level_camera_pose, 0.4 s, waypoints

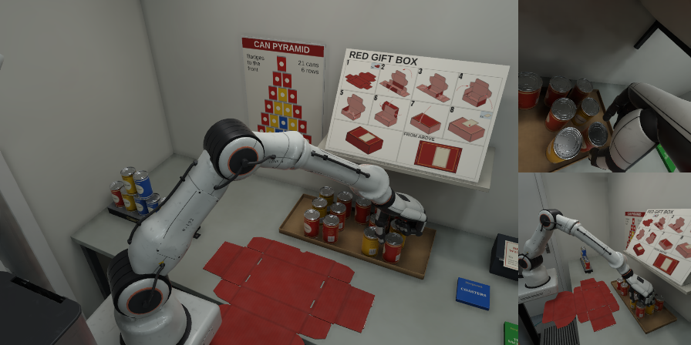R 360 895 895, 0 100 -1, 94 0 33, 41, tips 22 23 177, 21 109 178, 9 62 105, -14 57 94, -30 55 85. Base. Camera 1011, -4 58 81, 100 6 0
R590724474500600499594500533041t500500500i500500500m500500500r500500500l500500500 B500500500

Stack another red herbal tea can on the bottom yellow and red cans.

R590730474500600500594500533028t500509500i500492500m499500500r500499500l501500499
